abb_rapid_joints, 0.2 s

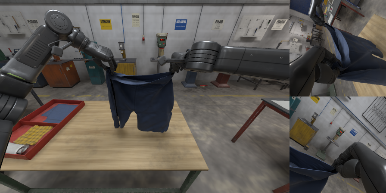R joints 129 41 -105 110 51 -66 79, 556 -141 1343, 58 0 -82, 82 2 58, 0, tips 11 50 122, 22 48 125, 2 54 128, -13 47 122, -28 49 109. L joints 101 35 -57 69 104 -88 -59, 556 172 1342, 44 -5 -90, 3 100 -4, 0, tips 12 -50 120, 22 -58 126, 2 -58 126, -12 -49 122, -28 -51 109. Torso joints 383. Base. Camera 83 1 1496, 84 -1 -54, -1 -100 0
T_ROB_R: MoveAbsJ [129.4,41.5,-105.1,110.0,51.2,-66.3,79.4], vmax, fine, tool0;
T_ROB_R: g_MoveTo 0.0;
T_ROB_R: Set_thumb [10.7,49.7,121.9];
T_ROB_R: Set_index [22.1,47.8,124.8];
T_ROB_R: Set_middle [1.9,54.3,128.2];
T_ROB_R: Set_ring [-12.9,47.2,121.7];
T_ROB_R: Set_little [-27.6,49.0,109.4];
T_ROB_L: MoveAbsJ [101.3,35.1,-57.1,68.6,104.0,-87.7,-58.9], vmax, fine, tool0;
T_ROB_L: g_MoveTo 0.0;
T_ROB_L: Set_thumb [11.8,-50.3,119.5];
T_ROB_L: Set_index [21.9,-57.9,126.0];
T_ROB_L: Set_middle [2.2,-57.8,126.4];
T_ROB_L: Set_ring [-12.3,-49.2,121.9];
T_ROB_L: Set_little [-27.6,-51.1,109.3];
Set_torso [382.9];
Set_base [0.0,0.0,0.0];

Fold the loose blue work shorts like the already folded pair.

T_ROB_R: MoveAbsJ [129.3,42.3,-106.1,113.6,46.2,-66.7,83.4], vmax, fine, tool0;
T_ROB_R: Set_thumb [20.9,84.0,99.8];
T_ROB_R: Set_index [18.2,25.2,112.9];
T_ROB_R: Set_middle [5.2,35.5,118.2];
T_ROB_R: Set_ring [-12.8,48.0,121.7];
T_ROB_R: Set_little [-27.6,48.9,109.4];
T_ROB_L: MoveAbsJ [97.5,41.5,-55.3,80.6,101.0,-78.9,-53.1], vmax, fine, tool0;
T_ROB_L: Set_thumb [20.4,-76.6,102.7];
T_ROB_L: Set_index [19.8,-32.0,114.0];
T_ROB_L: Set_middle [4.8,-44.4,119.0];
T_ROB_L: Set_ring [-12.3,-49.1,121.9];
T_ROB_L: Set_little [-27.5,-51.1,109.3];
Set_torso [383.7];
Set_base [-0.1,0.1,0.0];
